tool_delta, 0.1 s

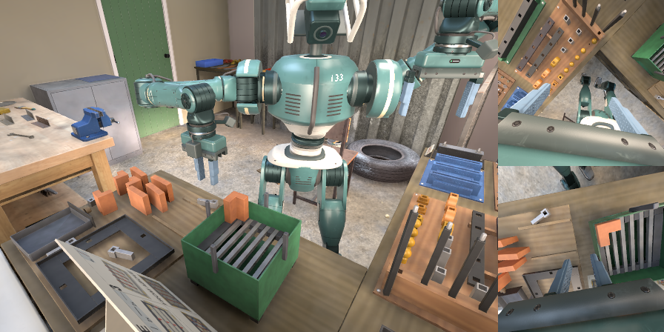R -115 356 599, 1 100 0, 83 -1 -56, 35. L 407 179 580, 0 100 0, -99 0 14, 110. Base. Camera 574, -1 48 88, 100 2 0

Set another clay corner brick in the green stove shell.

R487447507500500503500 L500500500 B500500500
